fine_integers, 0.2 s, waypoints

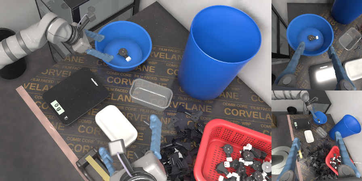R 423 -90 461, 52 56 -65, 85 -31 42, 124. L 708 276 137, 58 -31 -75, -44 -90 3, 84. Camera 235 -207 1145, 37 25 -89, 66 -75 7
42261,-9048,46123,-21156,-17791,-12755,12400,70789,27573,13685,27052,-6133,10146,8400

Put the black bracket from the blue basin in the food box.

42259,-9049,46121,-21124,-17788,-12766,12400,76777,26095,10133,28410,-4464,9483,8400
